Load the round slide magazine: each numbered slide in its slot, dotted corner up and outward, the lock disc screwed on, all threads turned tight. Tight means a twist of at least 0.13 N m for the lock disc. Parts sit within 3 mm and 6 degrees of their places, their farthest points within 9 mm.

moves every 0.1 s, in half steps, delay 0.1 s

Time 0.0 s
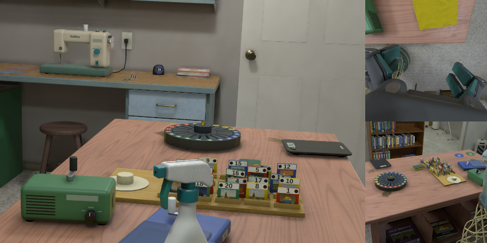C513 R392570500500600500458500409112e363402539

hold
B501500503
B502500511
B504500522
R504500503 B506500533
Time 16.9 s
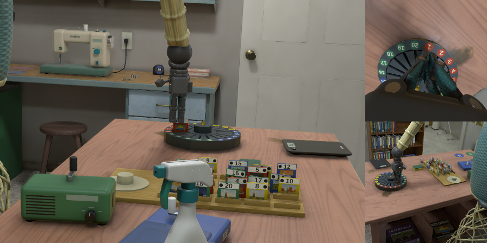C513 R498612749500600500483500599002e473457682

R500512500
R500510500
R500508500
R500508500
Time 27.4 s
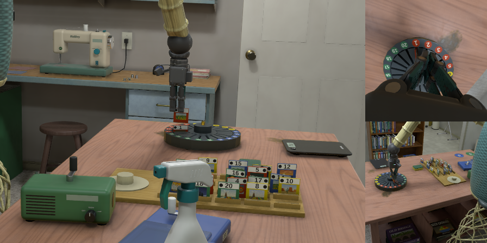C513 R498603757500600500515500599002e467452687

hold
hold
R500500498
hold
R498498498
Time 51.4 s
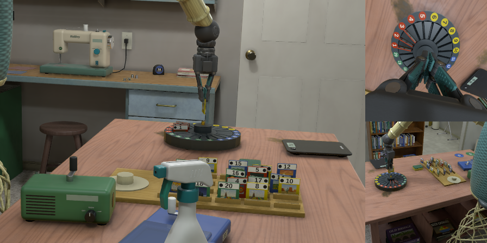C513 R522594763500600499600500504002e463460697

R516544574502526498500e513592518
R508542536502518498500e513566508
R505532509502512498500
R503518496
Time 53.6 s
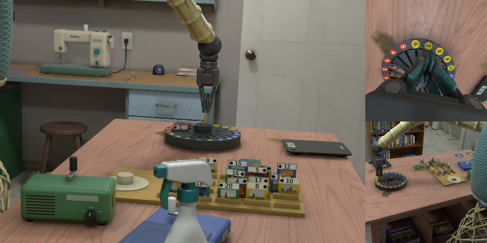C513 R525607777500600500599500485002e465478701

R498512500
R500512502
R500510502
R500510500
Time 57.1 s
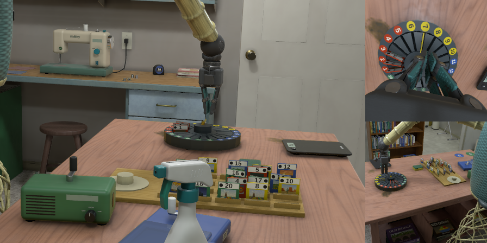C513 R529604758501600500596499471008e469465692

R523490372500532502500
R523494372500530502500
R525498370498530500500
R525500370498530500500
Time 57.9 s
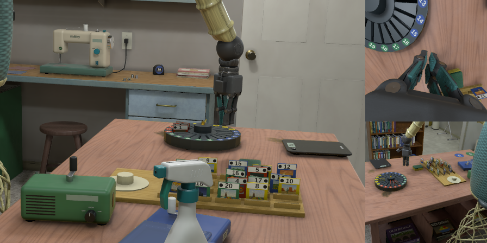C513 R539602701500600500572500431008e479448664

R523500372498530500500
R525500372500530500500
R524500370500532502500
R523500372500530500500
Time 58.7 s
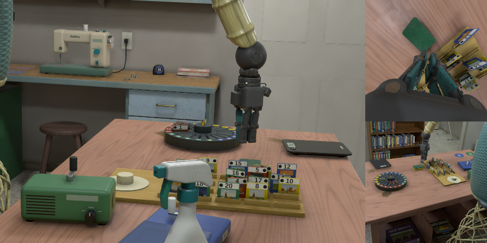C513 R550602645500600500533500406008e486444632

R523500372500530500500
R523500374500530500500
R523500374498530500500
R523502372498532500500
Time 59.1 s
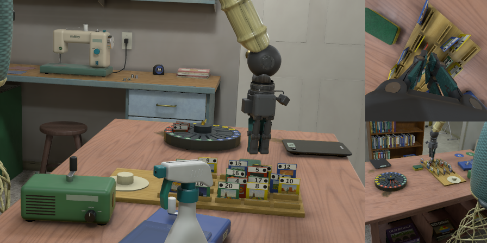C513 R555603617500600500511500401008e487445615

R522502380500530500500
R519506396500524500500
R515508419498518500500
R508508449498514500500
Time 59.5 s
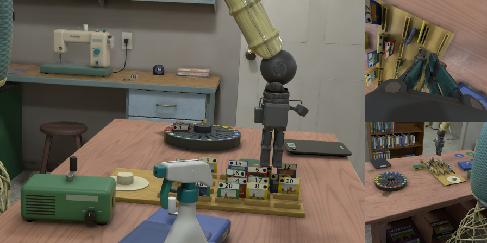C513 R560604593500600501492500400008e488450602

R504504474
R502500490
hold
hold
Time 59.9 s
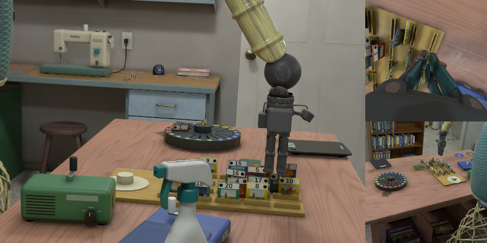C513 R560605590500600500489500401008e489451600

hold
R500498502500502500500
hold
R493502503
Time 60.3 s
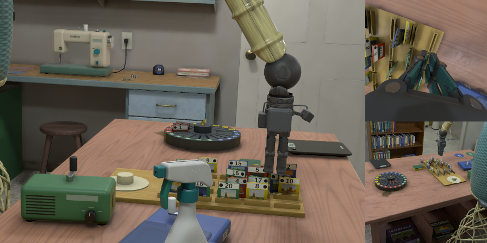C513 R561605590500600500488500401008e489451601

R485504504
R477510506
R472516508
R477522506
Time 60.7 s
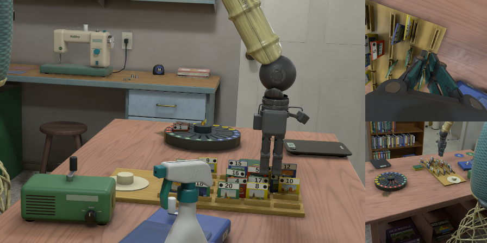C513 R556607591500600500488500401008e488451601

R487526504
R493528503
R498528502
R498524500
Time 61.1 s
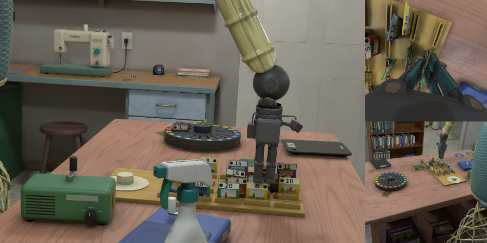C513 R554614591500600500488500401008e490455601

R500516500
R500508502
R498502502500500500492
hold
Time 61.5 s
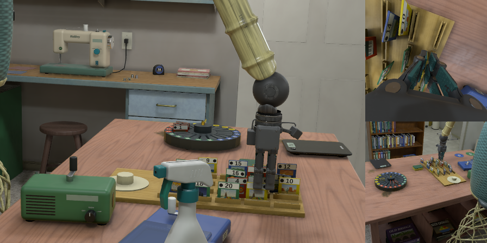C513 R554616592500600500488500401007e491457601

hold
R500498500
hold
R500488500
R500474502
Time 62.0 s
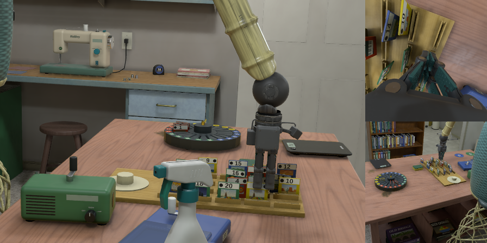C513 R554616591500600500488500401002e490456601

R498448502
R497422504
R494414534500496500500
R491422569498490500500
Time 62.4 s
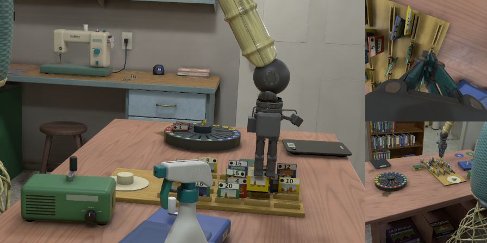C513 R554603592500600501488501401002e486444602

R487442601498484502500
R486466621500478502500
R485484625500476500500
R486492623500476500500
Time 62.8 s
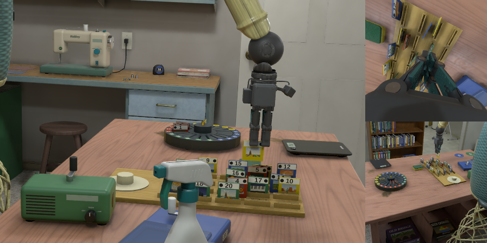C513 R552593615500600500502500400002e483436618

R485494627502476500500
R483498629502476500500
R483498627500476500500
R483498625500476500500
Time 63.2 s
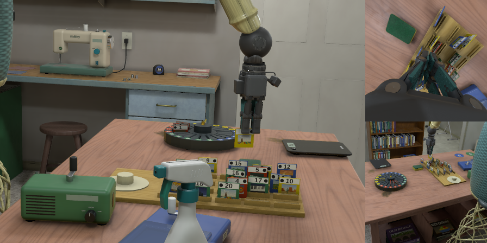C513 R548592642500600500520500402002e481435634

R485500627502476500500
R485500625502476500500
R485500627500476500500
R485498625500478500500
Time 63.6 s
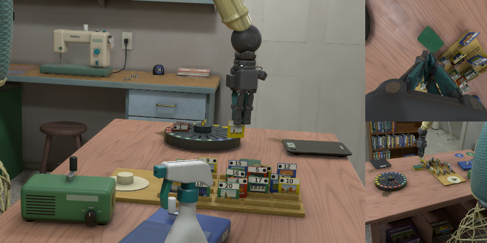C513 R545592670500600500538500407002e478437650

R483498627500478500500
R483498625502476500500
R484500623502476500500
R486500623502476500500
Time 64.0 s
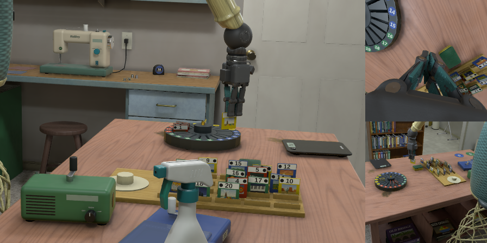C513 R541592698500600499553500415002e474441665

R485500627500476498500
R483500625500476498500
R483498627500476500500
R485500625502476500500
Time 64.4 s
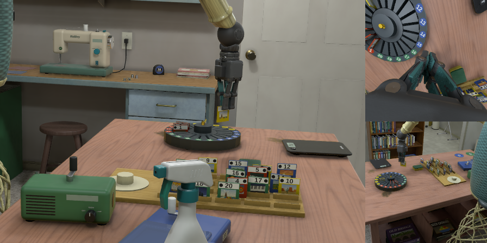C513 R538592726500600499568499427002e470448680

R486504623502476500500
R485506625502476500500
R486510623500476498500
R484518623500476498500
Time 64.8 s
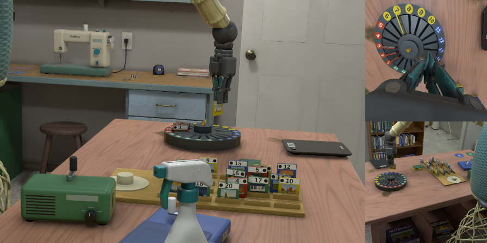C513 R535593753499600499580500440002e467460692

R485530605502480498500
R491542578502484498500
R497542544502488498500
R498532514502492500500
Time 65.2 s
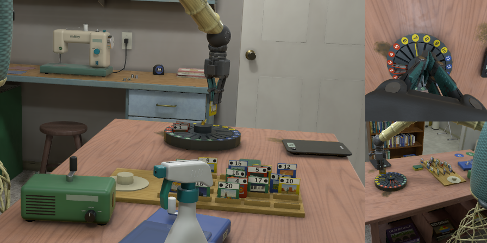C513 R532600774500600499588500453002e464476701

R500518498
R501506496500498500500
hold
hold
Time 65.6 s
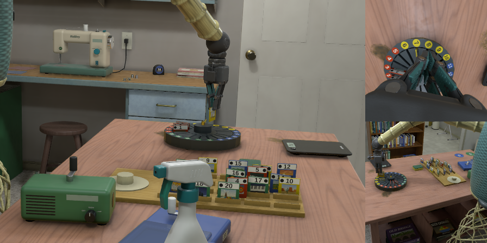C513 R532603774500600500590500455002e465478701

hold
R500502500
R500506500
R498510500
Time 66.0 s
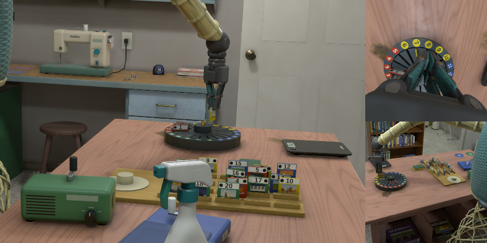C513 R532604774500600500590500455002e465479701

R500510500
R500508500
R500508500
R500510500
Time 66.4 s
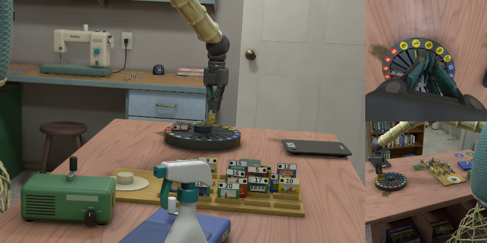C513 R532606774500600500590500455002e465481701

R500510500
R500510500
R500510500
R500510500
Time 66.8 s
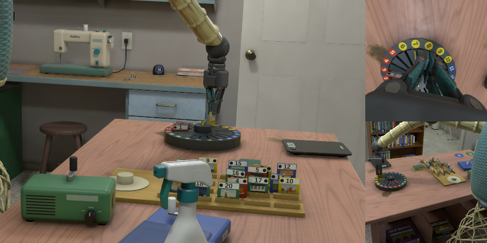C513 R532608774500600500590500455002e465483701

R500510500
R500510500
R498510500
R498510500
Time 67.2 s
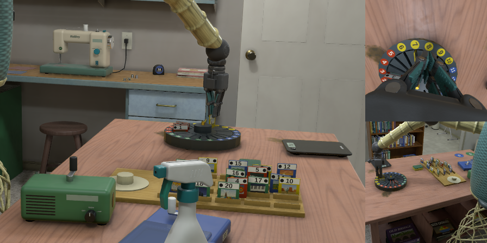C513 R532611774500600500590500455002e465485702

R500510500
R500510500
R500510500
R500510500
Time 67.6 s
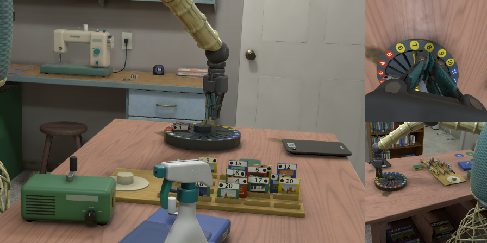C513 R532613774500600500590500455002e466487702

R500510500
R500508500
R500508500
R500510500
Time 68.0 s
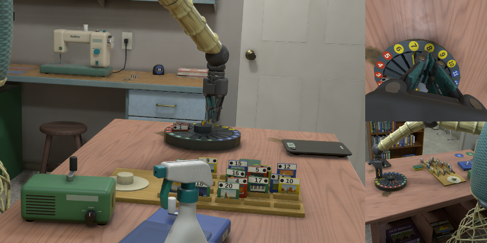C513 R532615774500600500590500455002e466489702

R498512500
R498510500
R500508500
hold
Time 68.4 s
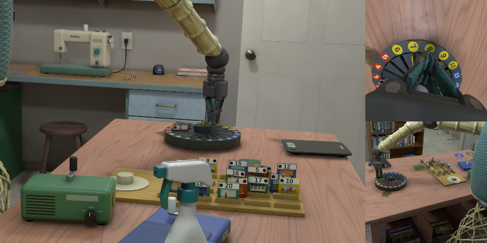C513 R532617774500600500590500455002e466491702

hold
R500500500
hold
hold
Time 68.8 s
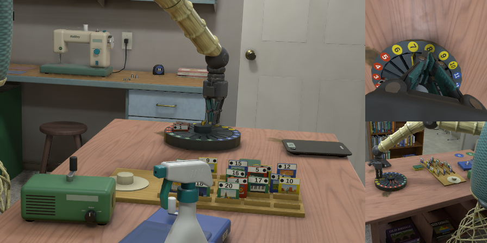C513 R532617774500600500590500455002e466490702

hold
R500500500500500500510
R500500500500500500503
R500498500
R500488500
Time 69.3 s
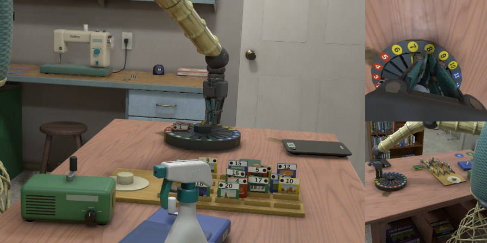C513 R532617774500600500590500455008e466490702

R499474496
R498452475500504500500
R500440449500510500500
R502446415500520500500
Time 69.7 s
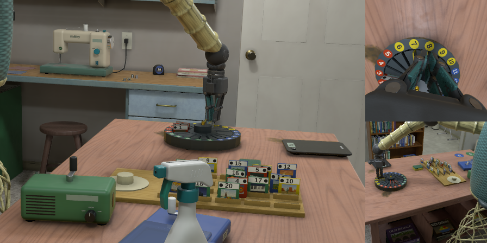C513 R532610771500600500589500454008e466478699

R500464389500528500500
R501478374500532500500
R499486372500532502500
R499492372500532502500
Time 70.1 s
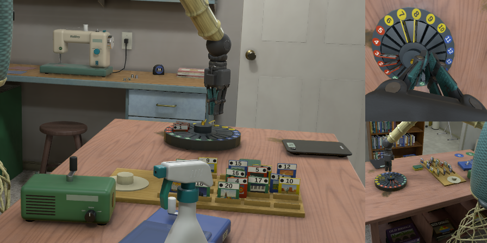C513 R532603747501600500577500436008e469458688

R501496370500532502500
R501500370498532502500
R501500370498532502500
R499500372500532500500
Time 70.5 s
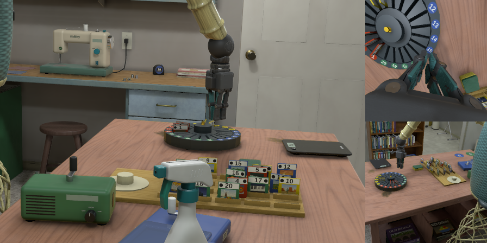C513 R532602718500600500559500420008e472448676

R499500372500530500500
R499500372498530502500
R501500372498532502500
R501500372498532500500
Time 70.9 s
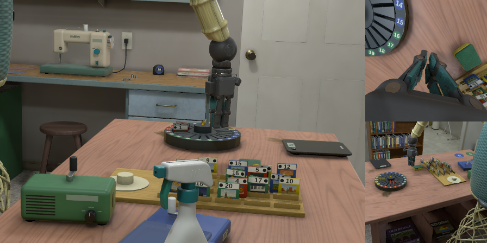C513 R532603690500600500539500408008e476441662

R499500372500532500500
R499500372500530502500
R500504376498530502500
R500508392498526500500
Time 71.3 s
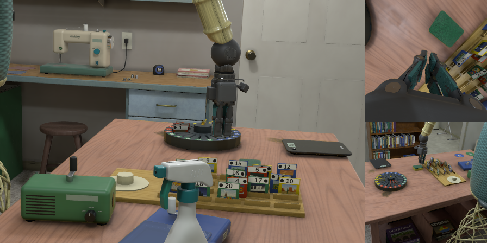C513 R532603662500600501516501401008e480438646

R500508415498522500500
R499506443500516500500
R499506469500508500500
R500504486
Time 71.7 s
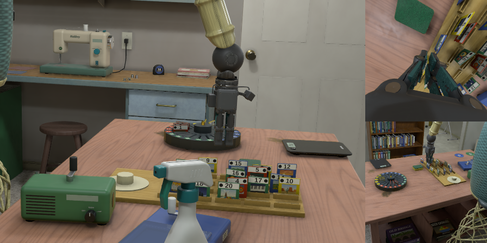C513 R532605646500600501501501400008e482438638

hold
hold
hold
hold
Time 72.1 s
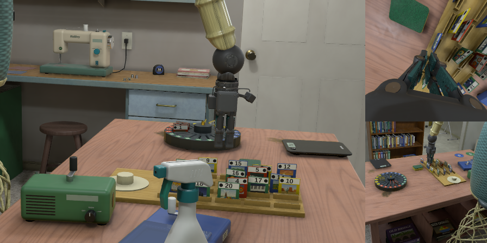C513 R532605645500600500501500400008e482438638

hold
R500500502
hold
hold
R498500502
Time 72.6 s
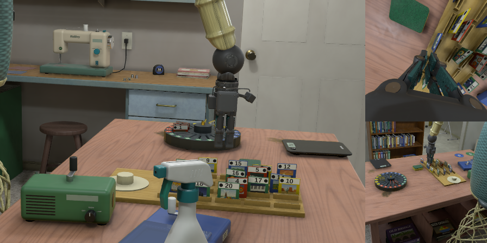C513 R533605645500600500501500400008e482438638

R492502501
R484504501
R474510500
R468518499
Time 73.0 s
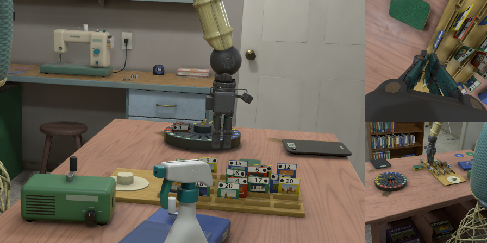C513 R529606645500600500501500400008e482438638

R476524498
R488528500
R494530501
R498528500
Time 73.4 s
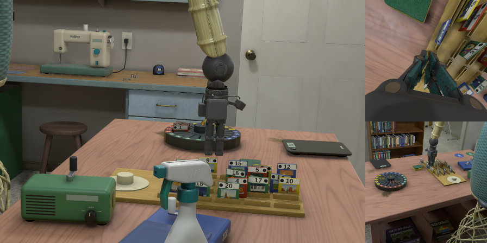C513 R526612645500600500501500400008e484442639

R500522500
R500516500
R500508502
R500502502500500500492
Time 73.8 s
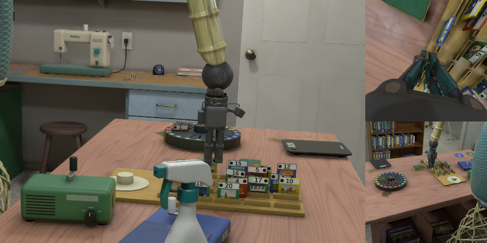C513 R526616645500600500501500400008e485445639

hold
hold
hold
R498496500
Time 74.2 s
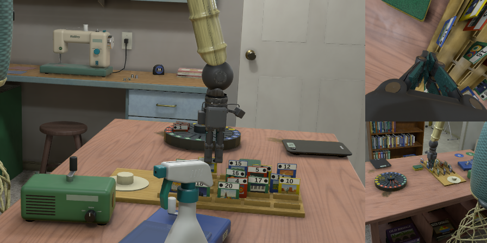C513 R526616645500600500501500400002e485445639

R498486500
R500472500
R500444502
R499422508
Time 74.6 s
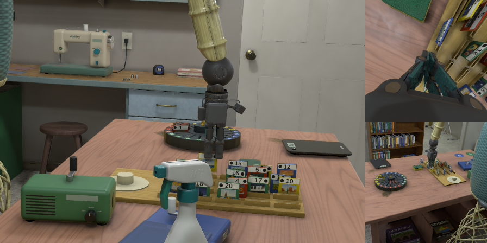C513 R526610645500600500501500400002e483440639

R502414537500496500500
R507424570500490502500
R510448601498484502500
R513470620498480500500
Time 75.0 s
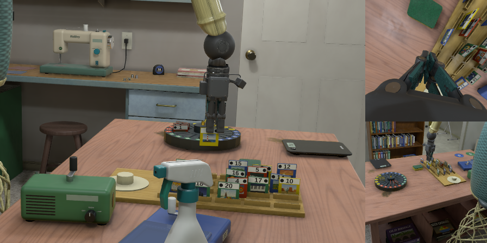C513 R527594659500600500508500400002e474429647

R514486624500480500500
R512492624502480500500
R512496624502478500500
R512500626502478498500
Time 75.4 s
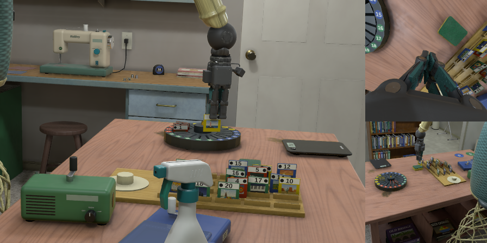C513 R530592686499600499524500403002e471432663

R512500626500478498500
R512498624500478500500
R512500626502478500500
R514500624502478498500
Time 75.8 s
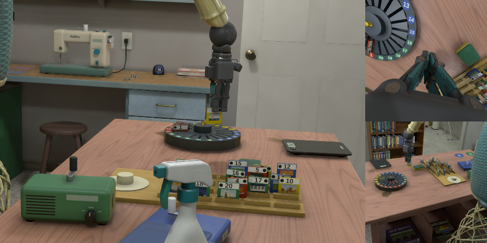C513 R533592713500600499540500408002e468440677

R512500624500478498500
R512500624500478498500
R512504624502478500500
R512508622502478500500
